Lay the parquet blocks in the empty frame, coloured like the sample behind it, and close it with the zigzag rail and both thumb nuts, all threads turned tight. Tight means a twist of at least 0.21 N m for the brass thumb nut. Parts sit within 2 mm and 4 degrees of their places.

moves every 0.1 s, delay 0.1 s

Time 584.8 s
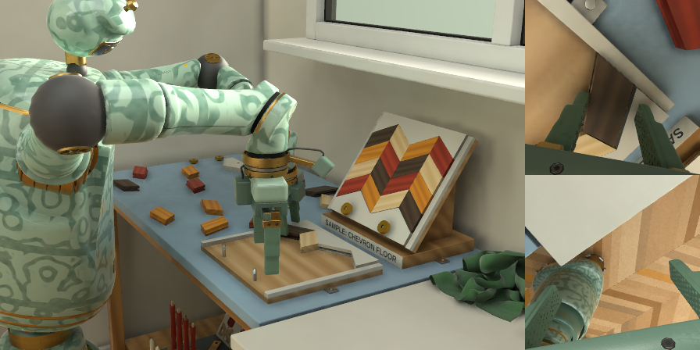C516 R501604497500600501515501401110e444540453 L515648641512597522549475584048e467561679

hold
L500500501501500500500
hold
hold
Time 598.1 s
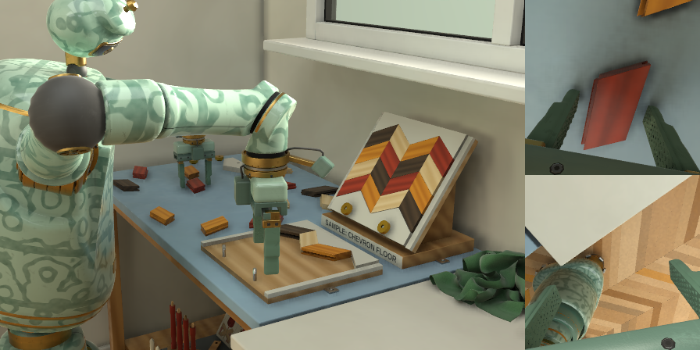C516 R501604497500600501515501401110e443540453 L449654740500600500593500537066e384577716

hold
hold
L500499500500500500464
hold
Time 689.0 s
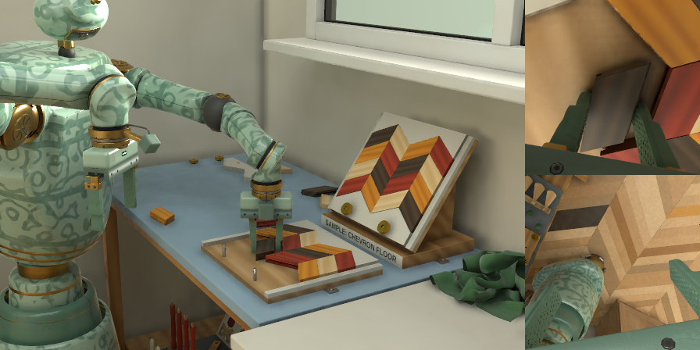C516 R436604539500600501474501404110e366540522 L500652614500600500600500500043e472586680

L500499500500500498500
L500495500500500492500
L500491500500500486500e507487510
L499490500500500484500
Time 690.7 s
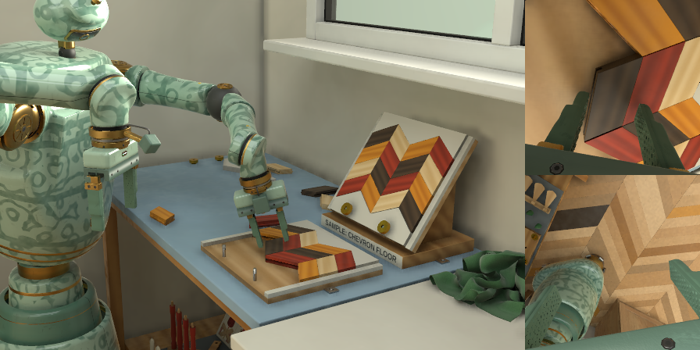C516 R436604539500600501474501404110e366540522 L504646614526597500597474500048e475580683

L497474504500499500518
L500484524500497501500
L502496544500495502500
L503502554500494503500
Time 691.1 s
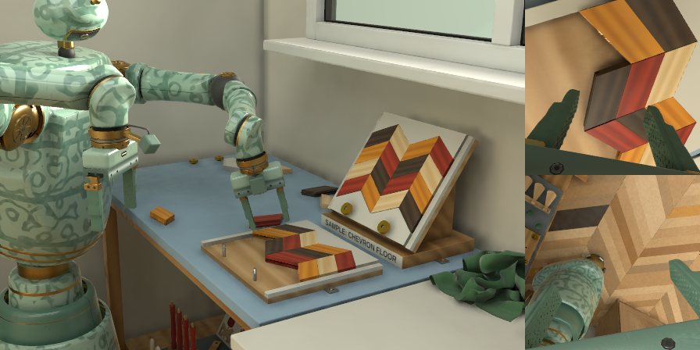C516 R436604539500600501474501404110e366540522 L503637621525597501597475503066e477574689

L502503555500494503500
L501503554500494503500
L502502555500494503500
L502502556500494503500
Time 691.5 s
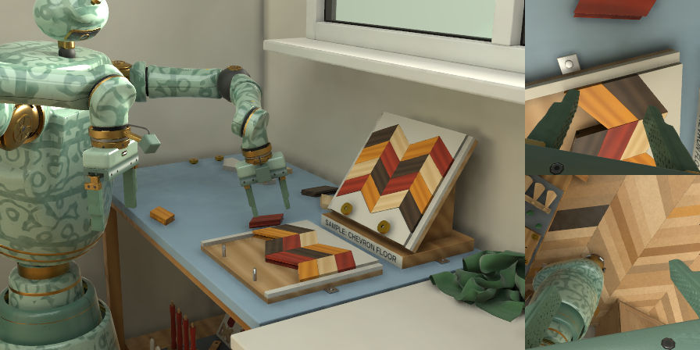C516 R436604539500600501474501404110e365540522 L504639648521598502597479513066e480573717

L502503555500494502500
L502503555501494502500
L501503555501494503500
L501503554500494503500
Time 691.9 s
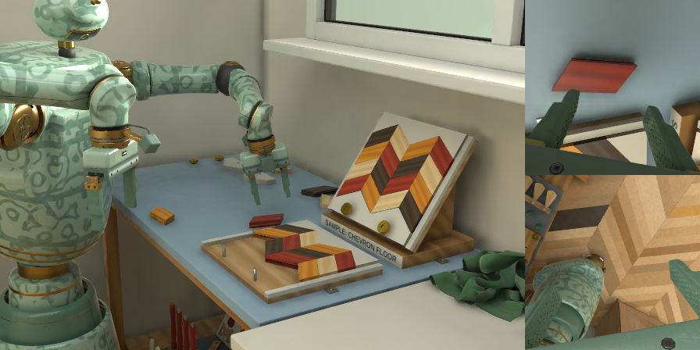C516 R436604539500600501474501404110e365540522 L504639669518598504596482520066e476573733

L502503555500494503500
L502502555500494502500
L502501554500494502500
L501501553499494502500e475497534
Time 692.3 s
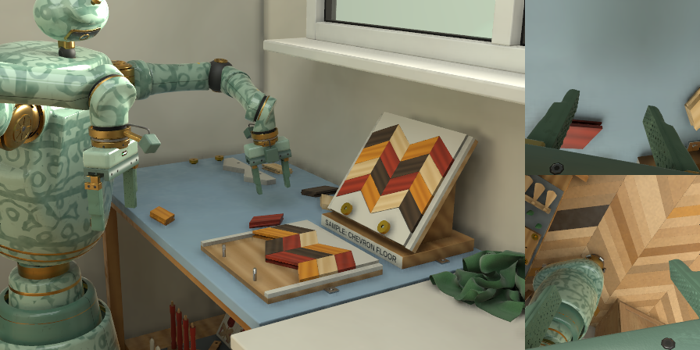C516 R436604539500600501474501404110e366540522 L505641693514599504594485529066e467574752

L501502554499494502500
L502501554500495502500
L502500554500494503500
L502499554499494503500
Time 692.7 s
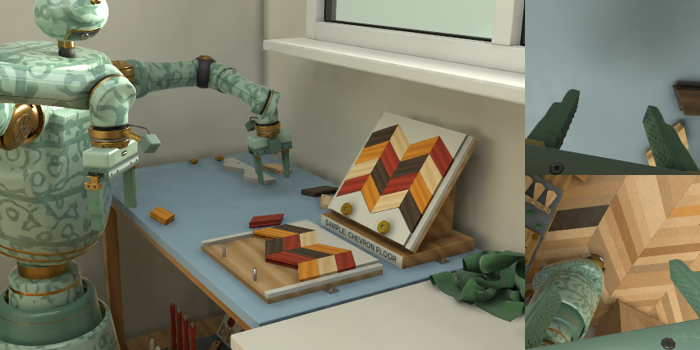C516 R436604539500600501474501404110e366540522 L506641720509599504592490539066e452573770

L501500553499494502500
L501500553500494502500
L502500553500494502500
L502499553499494502500
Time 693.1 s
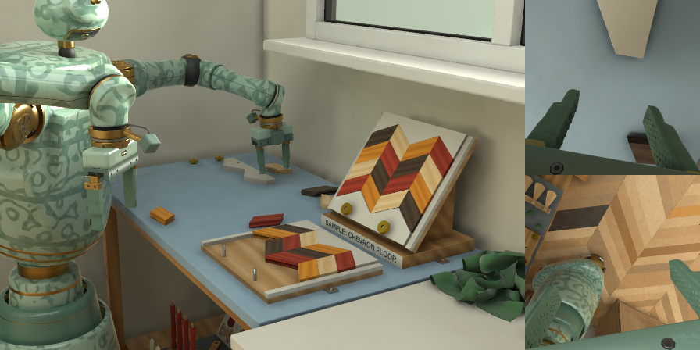C516 R436604539500600501474501404110e366540522 L506641740506600503589493546066e444573776

L501499553499494502500
L501500553499494502500
L502500553499494501500
L502502553499495501500
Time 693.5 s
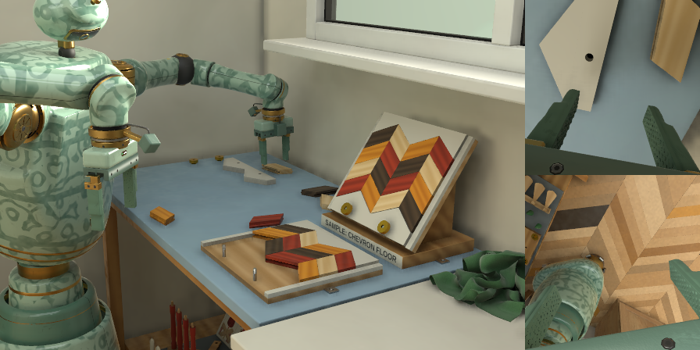C516 R436604539500600501474501404110e366540522 L507641764503600501584497554066e437573780

L501505551499495502500
L501507543500494501500
L501507532500495501500
L501504516
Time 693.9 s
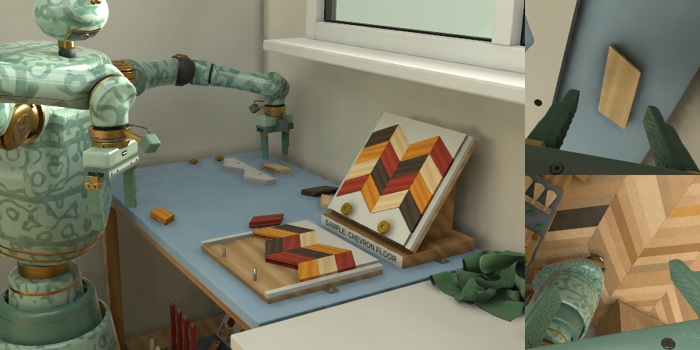C516 R436604539500600501474501404110e366540522 L507644785500600500579500561066e436574780

L501501505
L500500500
hold
hold
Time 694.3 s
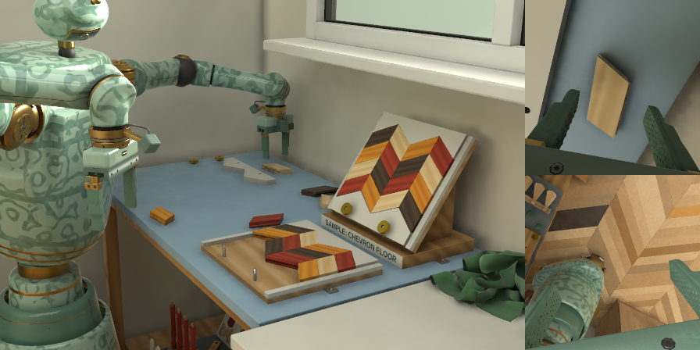C516 R436604539500600501474501404110e366540522 L507644787500600500579500562066e437574780

hold
L501512496500498500500
L503523493500497500500
L503523494
L501516497
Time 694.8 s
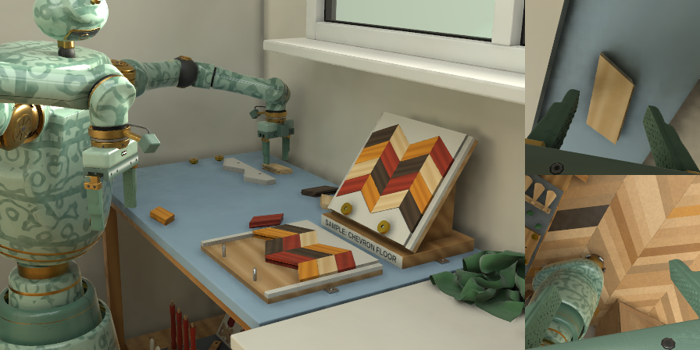C516 R436604539500600501474501404110e366540522 L508650786500600500577500564066e438576779

L500509499e504499498
L500504499
hold
hold
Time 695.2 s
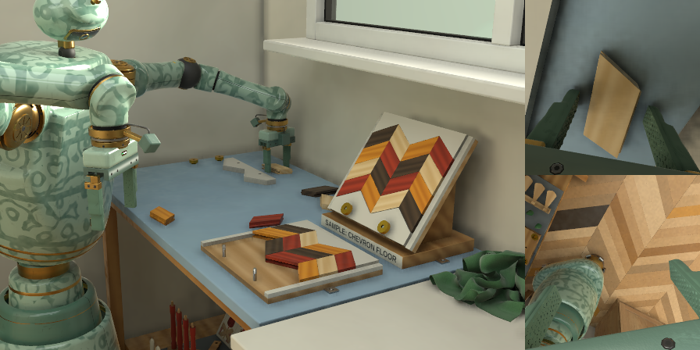C516 R436604539500600501474501404110e366540522 L509655785500600500577500564066e440576778

L500499500500500500464
hold
hold
hold
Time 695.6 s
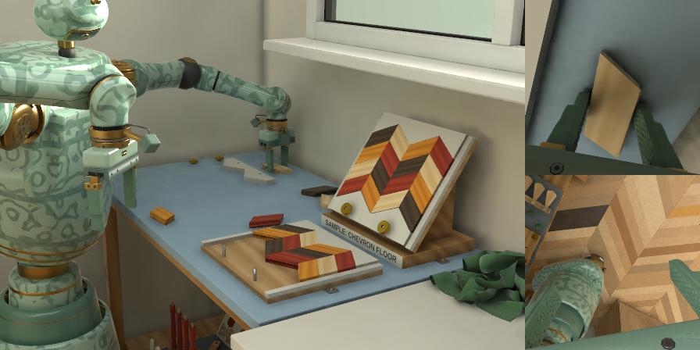C516 R436604539500600501474501404110e366540522 L509655785500600500577500564043e440576778

hold
hold
L499486501
L499473498
L497468482500498500500
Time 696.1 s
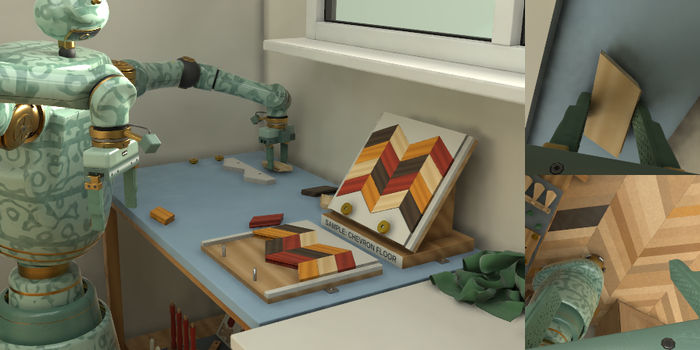C516 R436604539500600501474501404110e366540522 L508651785500600500577500564043e440576778

L494470464500496500500
L493481453500495500500
L493493448500495501500
L493499445499495501500
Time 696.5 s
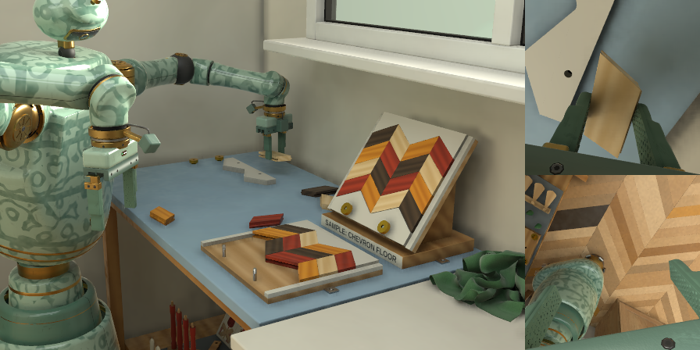C516 R436604539500600501474501404110e366540522 L506641769501600501573499568043e436573781

L493500445499495501500
L492500445499495500500
L492500445499495500500
L493500445499494501500e521497487
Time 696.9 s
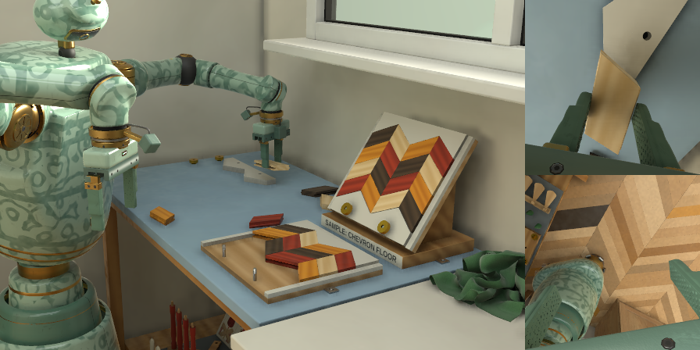C516 R436604539500600501474501404110e366540522 L503641742501600501567499574039e441574777

L493500445500495501500
L493499446500495500500
L492500446499495500500
L492500446499495500500
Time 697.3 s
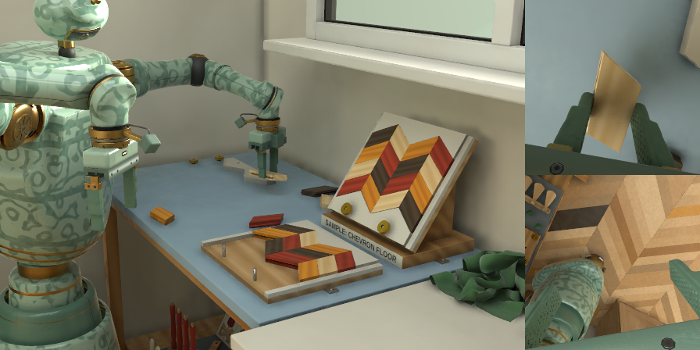C516 R436604539500600501474501404110e366540522 L501641720500600501561499579039e449573772

L493500447499495500500
L493499446499495500500
L492499446500495500500e528495465
L492499446500495500500e527494462
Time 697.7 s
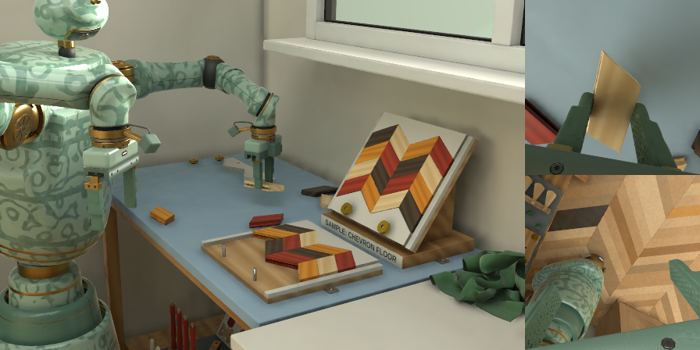C516 R436604539500600500474500404110e366540522 L497641694500600501554499584039e465572756

L493499446499495500500e524496460
L493499446499495500500
L492499446499495500500
L492499446499495500500
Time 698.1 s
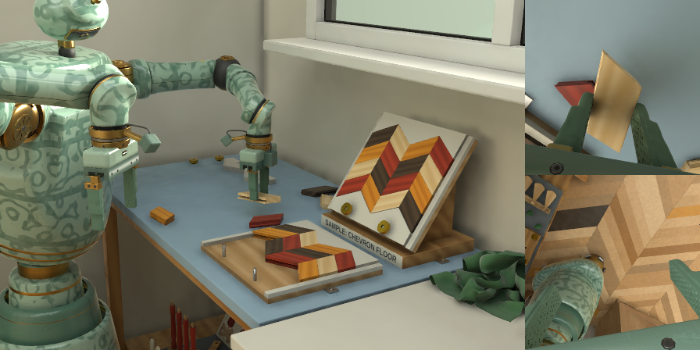C516 R436604539500600500474500404110e366540522 L495641672500600501548499588039e473570742

L492499446500495500500
L492499446500495500500
L493500447499495500500
L493501447499495500500
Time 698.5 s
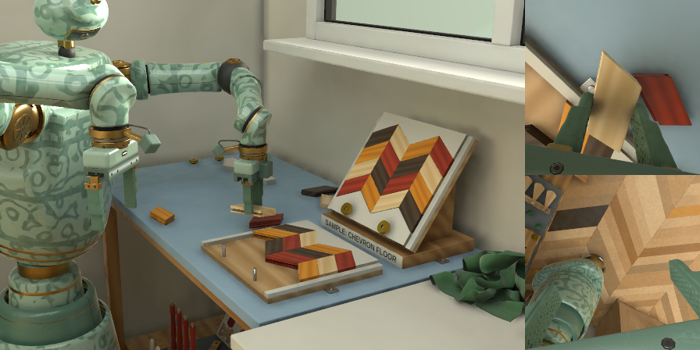C516 R436604539500600500474500404110e366540522 L492641648499600501541499591039e479569720

L493503449499495499500
L493504456499495499500
L495505467499496500500
L498503482
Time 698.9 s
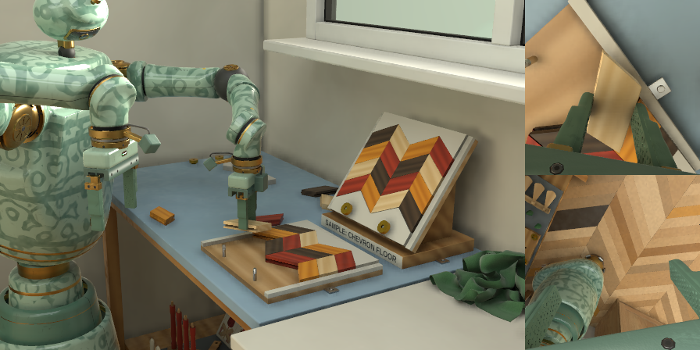C516 R436604539500600501474501404110e366540522 L489642627500600501534499594039e479571699

hold
hold
hold
L502513501498500494500
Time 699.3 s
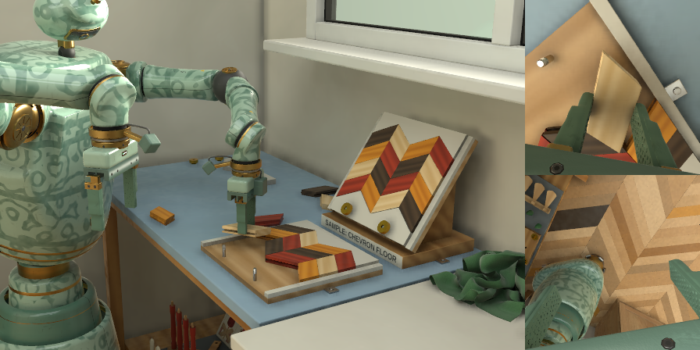C516 R436604539500600501474501404110e366540522 L489643625500600500533500594039e478572694

L504525500496500488500
L502521500497500491500
L501512501499501497500
L503512503501505500500
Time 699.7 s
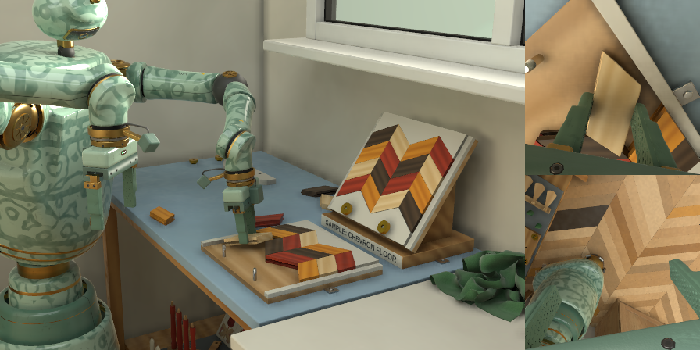C516 R435603540500600501474501404110e366540522 L490649624512599496533500594039e478574696

L505512505501510501500
L506512506501514501500
L507512506501513501500
L507512505502508501500
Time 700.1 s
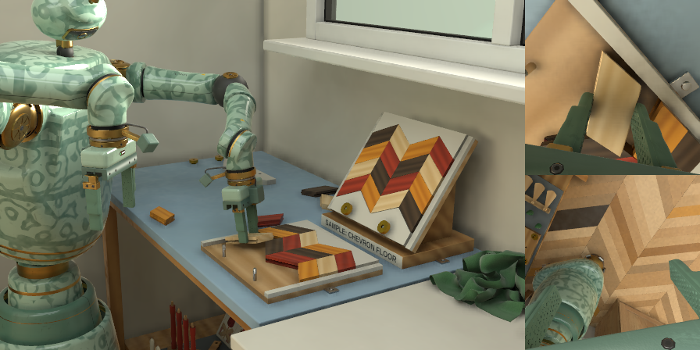C516 R435603539500600501474501404110e366540522 L491649626511599494547500588039e479576698

L506512504502503501510
L505512503502501501509
L502508500502500501500
L495495502508500499500
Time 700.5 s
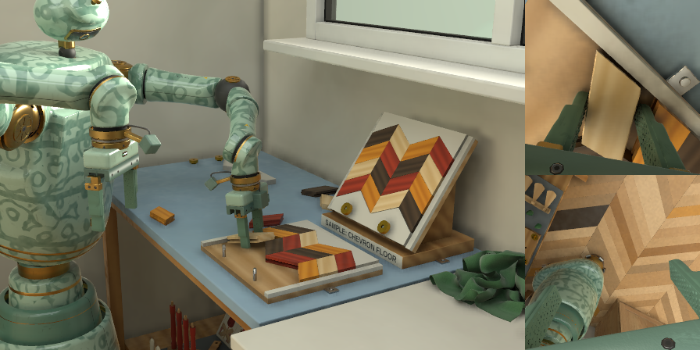C516 R436604539500600501474501404110e366540522 L493652627510599495550500586048e479578699

L492490504515500498500
L495489503518499498500
L499492502517499498500
L505495504510499499500
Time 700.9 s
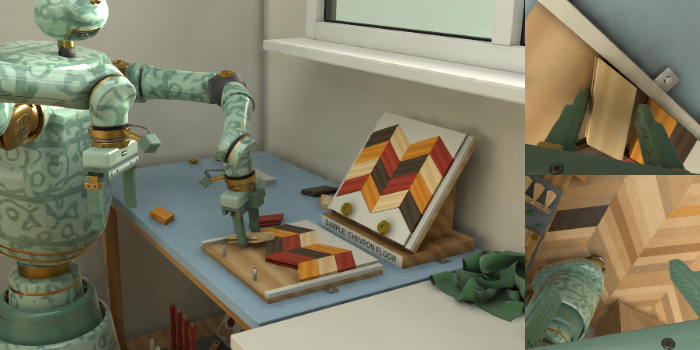C516 R436604539500600501474501404110e366540522 L491649628512598517550480584048e477573689

L510498507
L511500507501500500500
L509500506
hold
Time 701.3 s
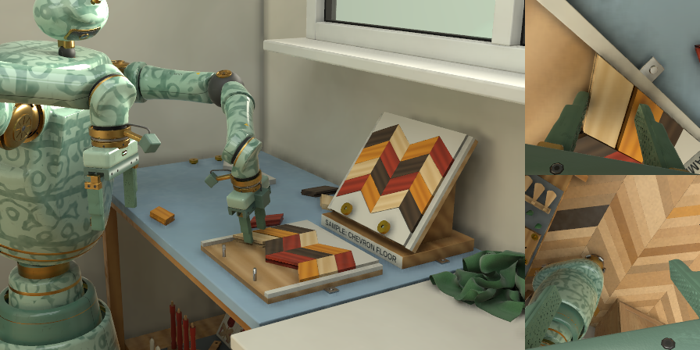C516 R436604539500600501474501404110e366540522 L495648630512597523549474583048e476572685

hold
hold
L497491496
L495482492
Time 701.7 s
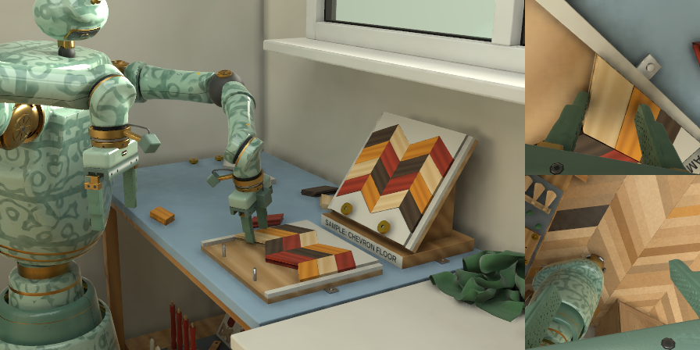C516 R436604539500600501474501404110e366540522 L495648631512597523549474583048e476572686

L495476493
L498474498
L499483500
hold
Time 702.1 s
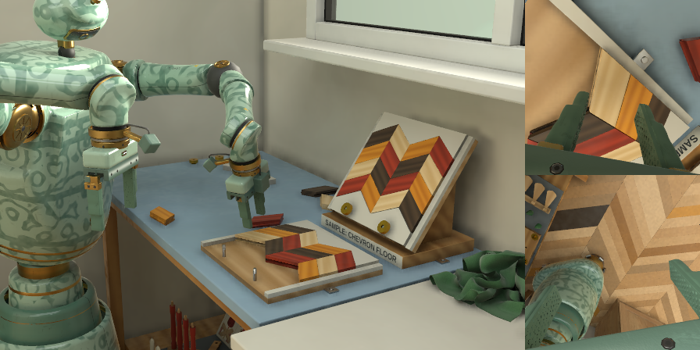C516 R436604539500600501474501404110e366540522 L494637628513597523549474583048e475565685

hold
hold
hold
hold
B498495503
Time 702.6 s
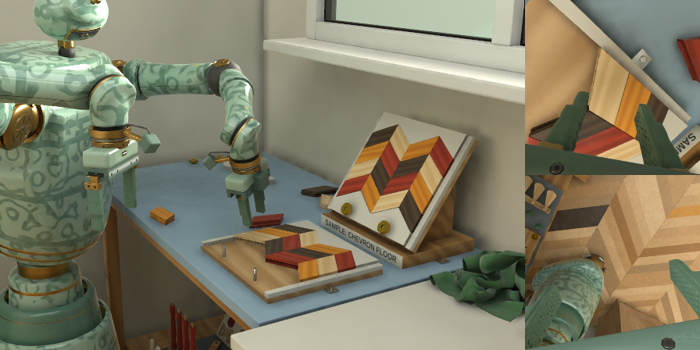C516 R436604539500600501474501404110e366540522 L494637628512597523549474583048e475565685

B495487509
B492479516
B490471521
B488465525
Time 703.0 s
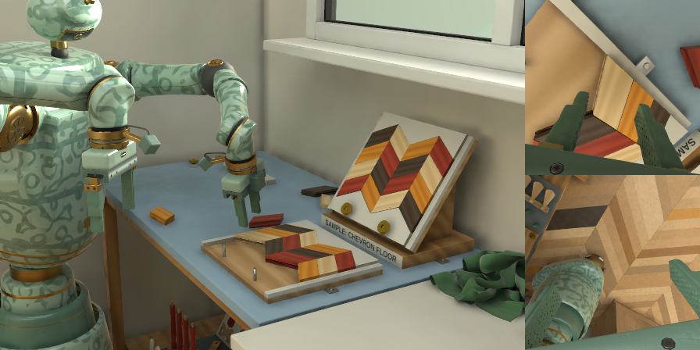C516 R436604536500600501477501403110e366540518 L491637627512597523546474585048e471565683

B486461528
B485459529
B486460529
B487462527
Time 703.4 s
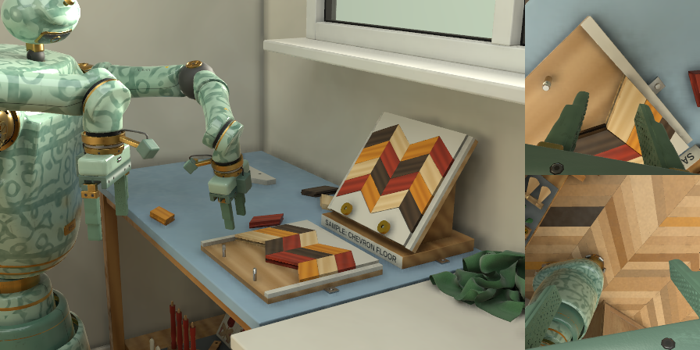C516 R435604528500600501485501401110e368540504 L482637623510597524539474588048e459565678

B488467524
B490473519
B493481514
B497490508
